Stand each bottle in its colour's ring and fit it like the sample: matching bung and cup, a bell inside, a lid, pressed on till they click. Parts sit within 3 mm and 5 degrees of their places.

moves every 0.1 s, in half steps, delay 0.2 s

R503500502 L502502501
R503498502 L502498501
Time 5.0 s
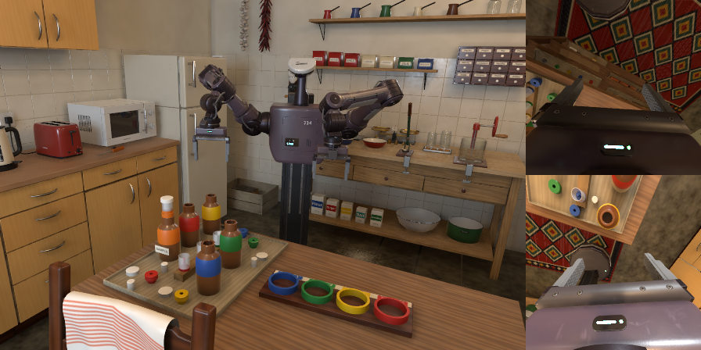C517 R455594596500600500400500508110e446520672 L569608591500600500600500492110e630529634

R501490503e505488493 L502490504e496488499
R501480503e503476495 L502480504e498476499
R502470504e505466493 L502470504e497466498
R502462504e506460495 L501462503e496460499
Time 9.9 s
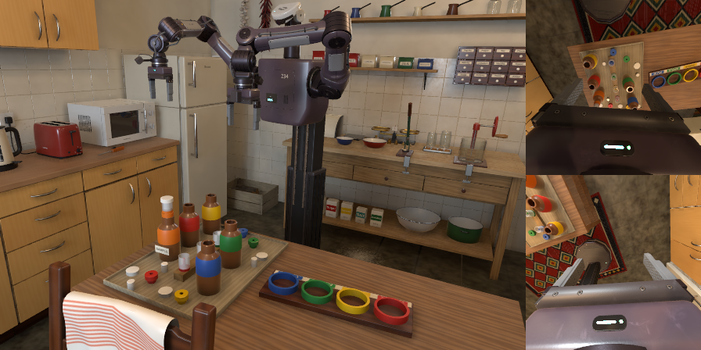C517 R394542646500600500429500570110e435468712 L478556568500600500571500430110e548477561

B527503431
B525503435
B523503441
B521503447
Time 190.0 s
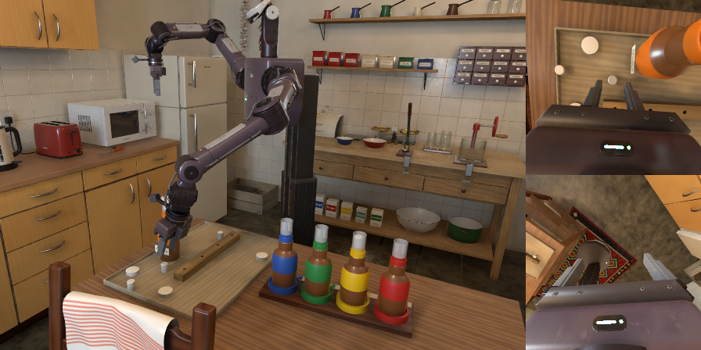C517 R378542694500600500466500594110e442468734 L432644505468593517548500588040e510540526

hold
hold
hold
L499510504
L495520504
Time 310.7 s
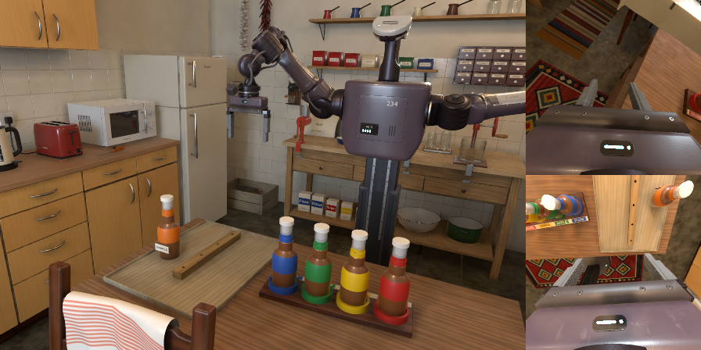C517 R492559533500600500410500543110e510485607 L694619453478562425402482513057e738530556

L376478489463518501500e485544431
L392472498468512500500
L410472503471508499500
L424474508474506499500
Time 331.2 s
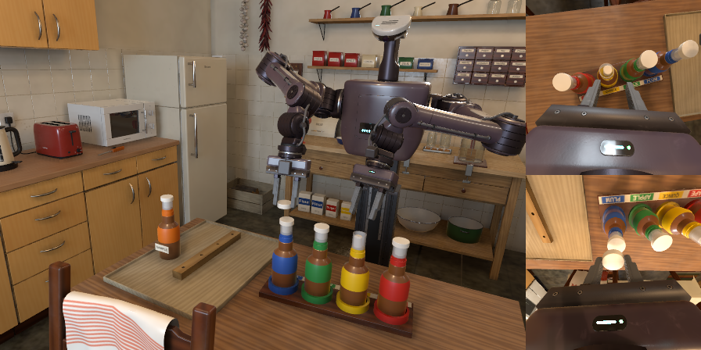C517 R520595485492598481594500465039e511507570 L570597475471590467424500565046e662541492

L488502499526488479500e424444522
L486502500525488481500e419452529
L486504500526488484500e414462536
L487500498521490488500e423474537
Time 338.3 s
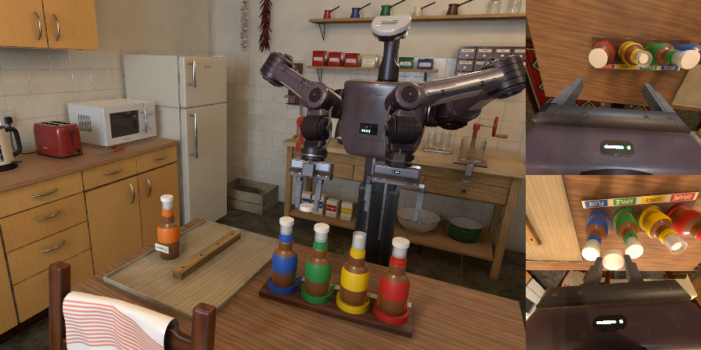C517 R538596483491597476594500465039e515507566 L590593470496600492409500542110e659507499

R596512481491498503500 L596488491489486502500
R585512479493500503500e559504461 L593486492489486502500
R567512481494500501500 L585488493491490503500
R550510484 L577490495493492503500
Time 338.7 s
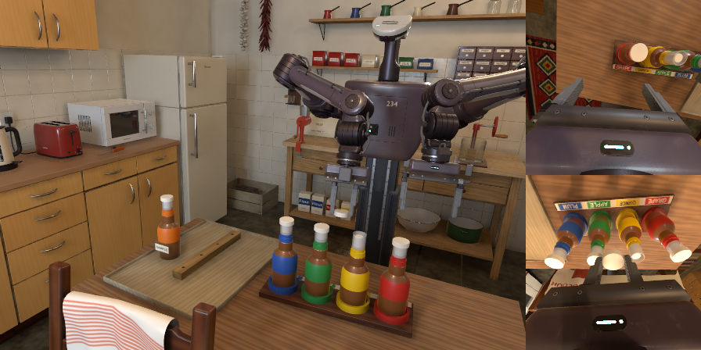C517 R562598478489595470594500465039e529509556 L615589467494598482405500531110e687507503

R532508488497500501500 L561490496494494501500
R516506494 L546492498496496499500
R504504501 L529496501e519500511
R501502503 L516498501e508496506
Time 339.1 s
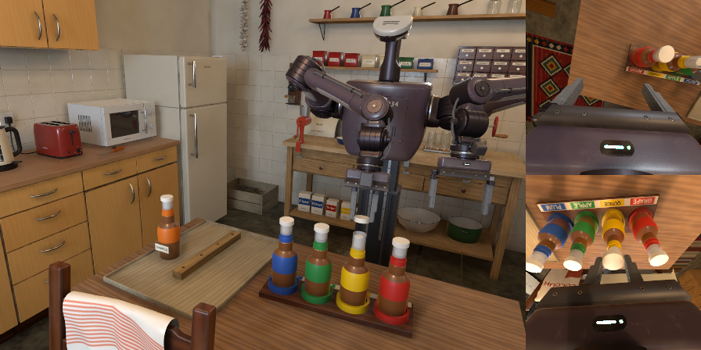C517 R571600474488594468594500465039e535510552 L629587466493597477404500527110e702511508

L506500502e501494503
L502502504e497498501
hold
hold
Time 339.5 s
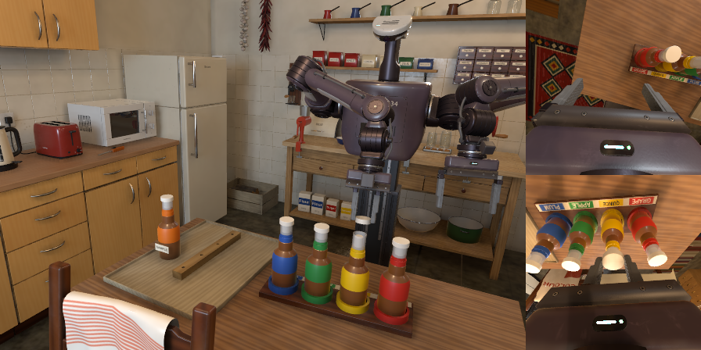C517 R571600474488594468594500465039e535510551 L631587466494597477404500527110e703510509

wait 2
R497500505 L498500503
L495498504
hold
R498502503
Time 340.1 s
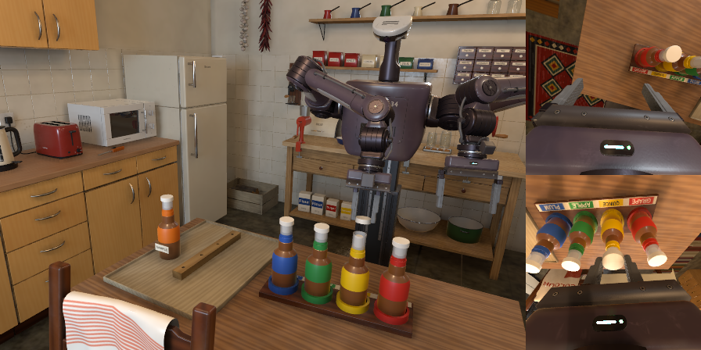C517 R571600474488594468594500465039e535510552 L631587466494597477404500527110e703510510

L499502502
hold
hold
hold
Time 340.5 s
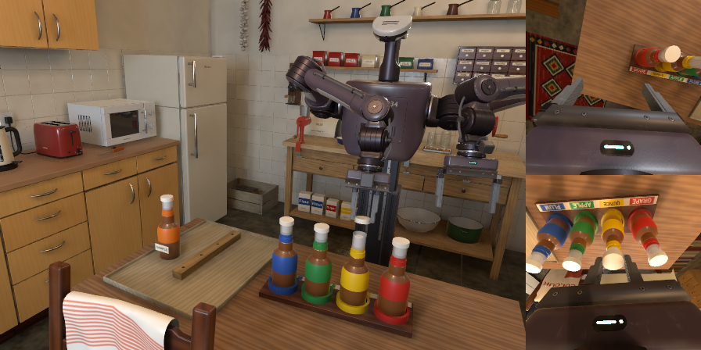C517 R571600475488594468594500465039e535510552 L631586466494597477404500527110e703510509

L499500504
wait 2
R497504498
R494506491
R491512482
R488516475
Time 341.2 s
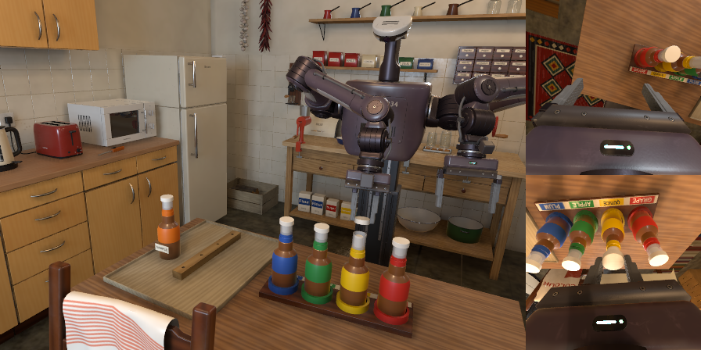C517 R570600474488594468594500465039e535511551 L631586466494597477404500527110e703510509

R489514478
R492510487
R496508495
R497506498
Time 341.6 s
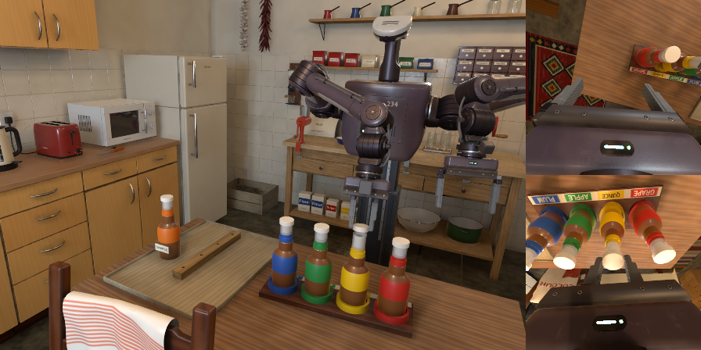C517 R568603468488594468594500465039e537513549 L631586466494597477404500527110e703510509

R496506499
R497504498
R498502496
R498502496
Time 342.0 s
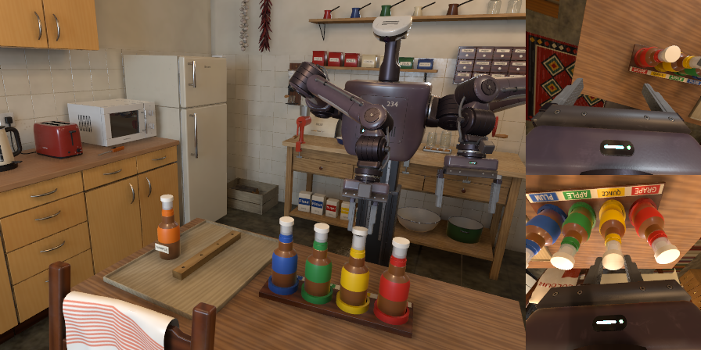C517 R568605467488594468594500465039e538515549 L631586466494597477404500527110e703510509

R498504499504500498500
R498506503509500497500
R499508504512500496500
R499506504513500495500
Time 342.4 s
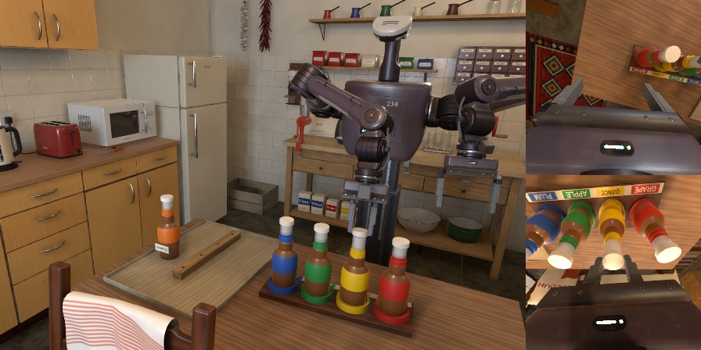C517 R568605466489595471594500465039e540516548 L631586466494597477404500527110e703510509

R499504504
hold
hold
hold
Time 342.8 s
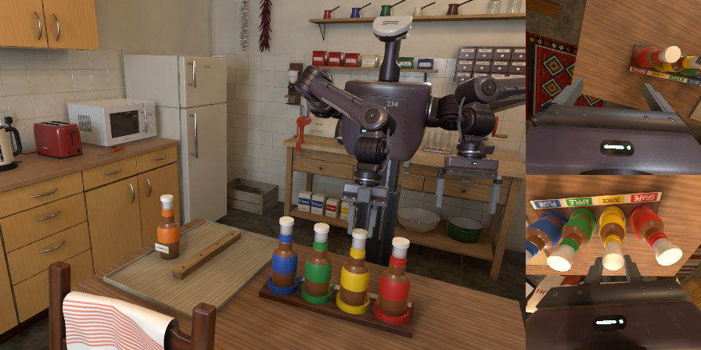C517 R568606466491597477594500466039e542517547 L631587466494597477404500527110e703510509

R499512504504500498500
R501524503507500497500
R501526503
R499534504503500499500
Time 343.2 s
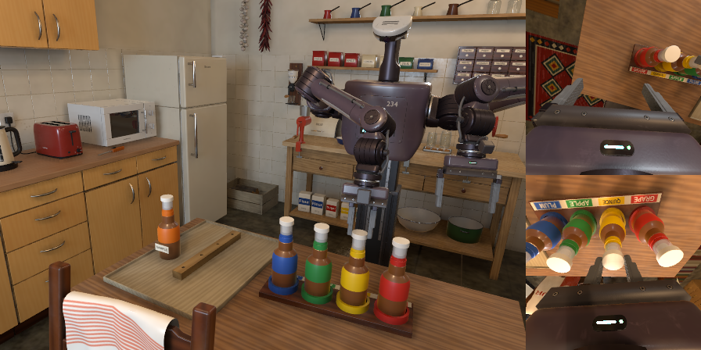C517 R568607466492598479594500465039e543518546 L631586466494597477404500527110e703510509

R499536504
hold
hold
R499518504
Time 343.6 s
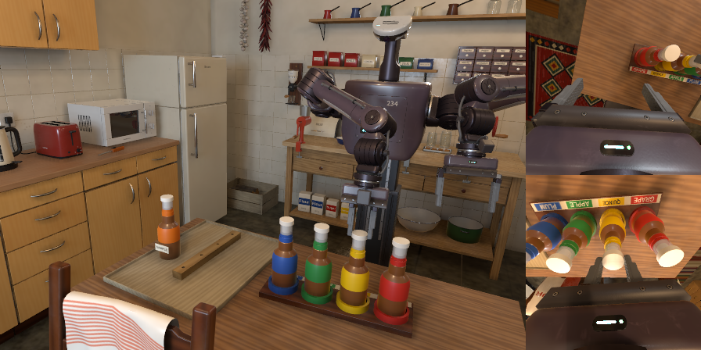C517 R568607466492598479594500465039e544519545 L631586466494597477404500527110e702510509

R499506504503500499518
R499502504
hold
hold
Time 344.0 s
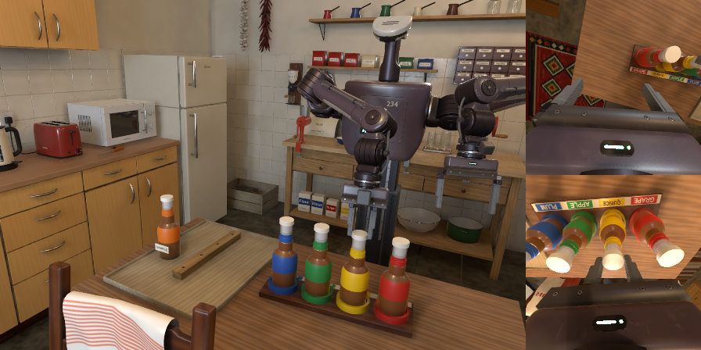C517 R568607466492598481594501465039e544519546 L631587465494597477404500527110e702510509

hold
hold
R498500503
R498490503
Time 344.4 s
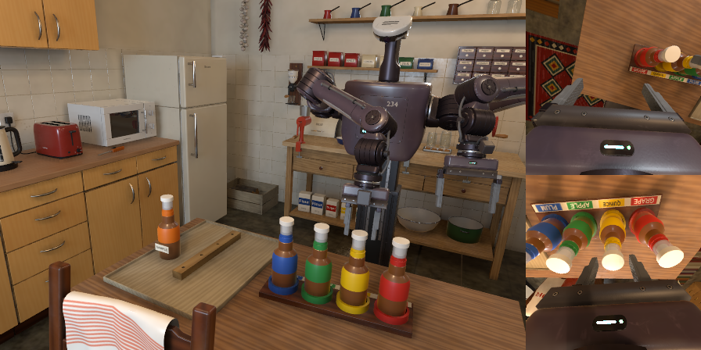C517 R568607466492598481594501465057e543519546 L631586466494597477404500527110e703510509

R501478506
R504462515
R507450529498500499540
R516450547498500499540e480456522
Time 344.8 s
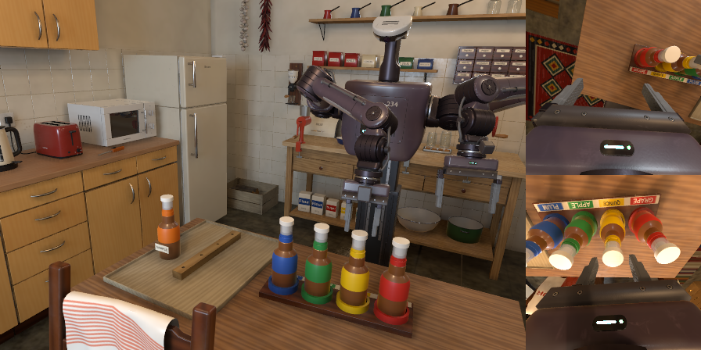C517 R568602467492598481594501465057e543516547 L631586466494597477404500527110e703510509

R521458561500500500540
R519466557502500501540
R516476547500500500540
R512486532500500500534
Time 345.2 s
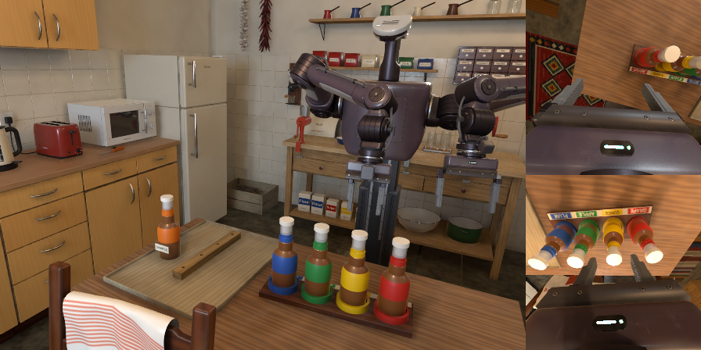C517 R572592478492598480594500465077e537507552 L631586466494597477404500527110e703510509

R505492521
hold
hold
hold
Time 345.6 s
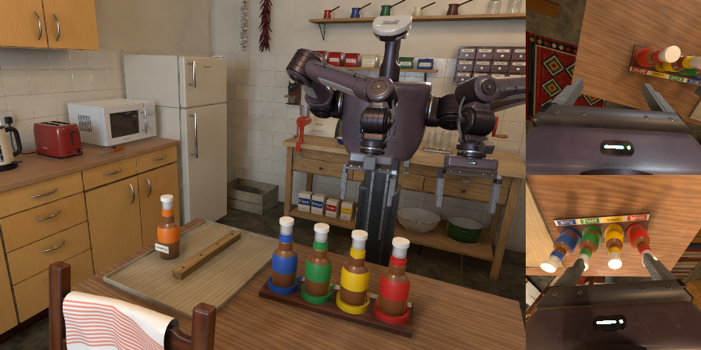C517 R574590483492598480594500465110e535505554 L631586466494597477404500527110e703510509

hold
hold
hold
hold
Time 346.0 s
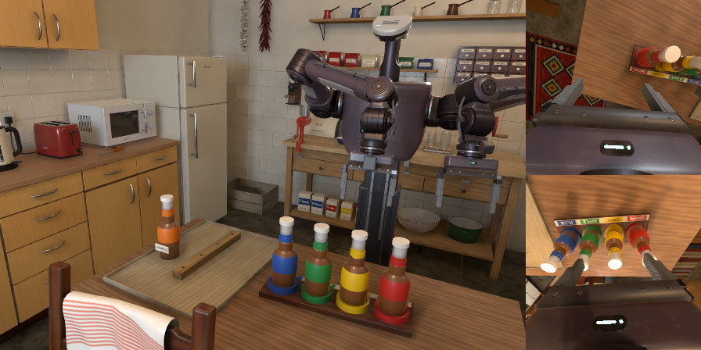C517 R574590483492598480594500465110e535505554 L631586466494597477404500527110e703510509

hold
hold
hold
hold
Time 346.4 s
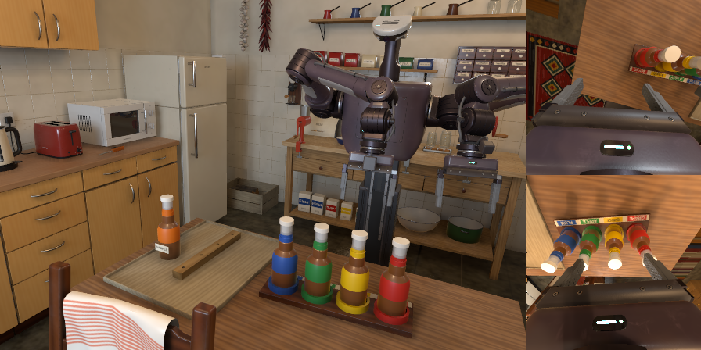C517 R574590483492598480594500465110e535505554 L631586466494597477404500527110e703510509

done
